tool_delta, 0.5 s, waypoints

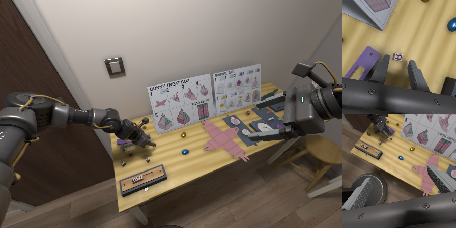R 240 278 259, -47 79 40, 48 -15 86, 110. L -118 661 449, 42 86 29, 55 0 -83, 38. Base. Camera 723, 0 70 71, 100 0 0

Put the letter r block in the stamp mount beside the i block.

R500500500 L489500538 B500500500
